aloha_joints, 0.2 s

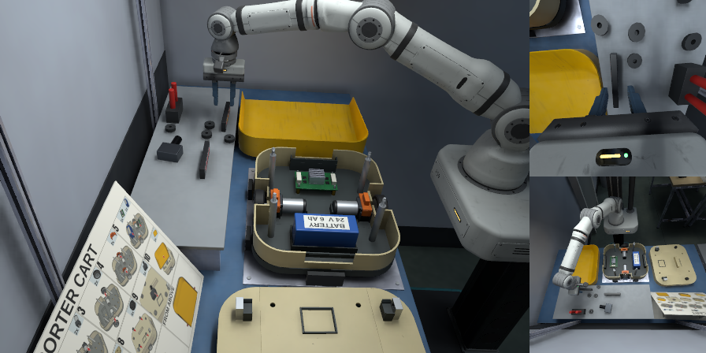R joints 19 62 44 0 74 70, 758 -240 153, 1 0 -100, 100 2 1, 35. Torso joints 577. Base. Camera 664 857 769, -3 -78 -63, -100 -1 6
[0.331, 1.077, 0.766, 0.000, 1.292, 1.220, 0.32, 0.577, 0.000, 0.000, 0.000]

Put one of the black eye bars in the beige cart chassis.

[0.330, 1.076, 0.814, -0.004, 1.249, 1.256, 0.32, 0.577, 0.000, 0.000, 0.000]
